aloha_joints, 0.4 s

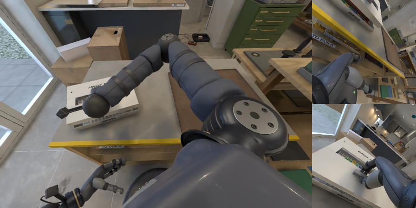R joints 90 28 -104 120 33 -99 116, 530 -94 111, 29 -6 -96, 89 -35 29, 9, tips 15 36 124, 24 60 125, 6 59 126, -10 43 56, -22 41 51. L joints -20 19 -13 127 75 -76 34, 236 9 23, -60 -78 -18, -76 49 42, 96, tips 15 12 123, 21 -106 124, 4 -106 125, -13 -107 122, -28 -104 102. Torso joints 583. Base. Head -43 53. Camera 105 -51 546, 44 -41 -80, -68 -73 0
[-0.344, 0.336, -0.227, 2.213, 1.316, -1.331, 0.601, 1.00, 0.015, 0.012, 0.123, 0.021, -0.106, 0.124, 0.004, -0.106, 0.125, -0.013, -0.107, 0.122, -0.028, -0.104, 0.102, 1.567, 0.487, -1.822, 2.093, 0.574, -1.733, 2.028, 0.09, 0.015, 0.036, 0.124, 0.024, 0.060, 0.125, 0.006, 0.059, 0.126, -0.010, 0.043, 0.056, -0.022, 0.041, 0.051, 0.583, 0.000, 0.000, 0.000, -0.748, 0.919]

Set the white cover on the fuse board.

[-0.345, 0.336, -0.227, 2.214, 1.316, -1.330, 0.600, 1.00, 0.015, 0.012, 0.123, 0.021, -0.106, 0.124, 0.004, -0.106, 0.125, -0.013, -0.107, 0.122, -0.028, -0.104, 0.102, 1.523, 0.491, -1.854, 2.093, 0.498, -1.711, 2.054, 0.00, 0.016, 0.054, 0.117, 0.022, 0.049, 0.121, 0.005, 0.047, 0.119, -0.010, 0.043, 0.056, -0.021, 0.041, 0.051, 0.583, 0.000, 0.000, 0.000, -0.747, 0.919]
